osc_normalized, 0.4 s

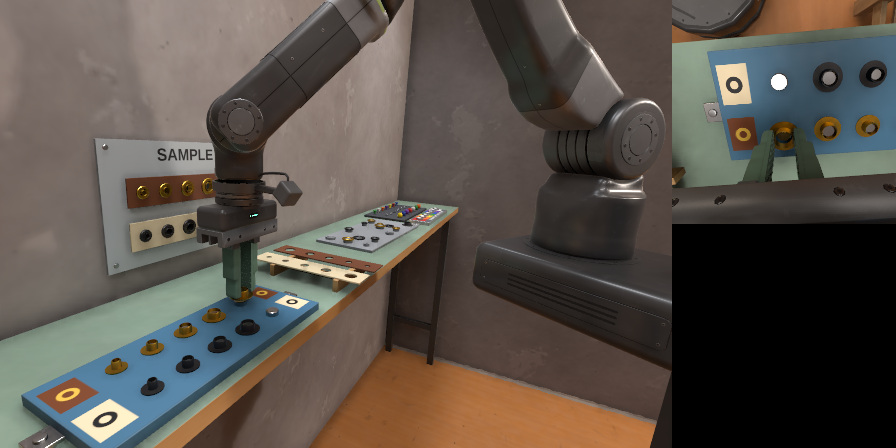R 256 522 42, 0 0 -100, -53 85 0, 20. Base. Camera -217 654 244, 83 -51 -22, -51 -86 5

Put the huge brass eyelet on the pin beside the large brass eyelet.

[0.005, 0.001, -0.035, 0.000, 0.000, 0.000, 1.00, 0.000, 0.000, 0.000]
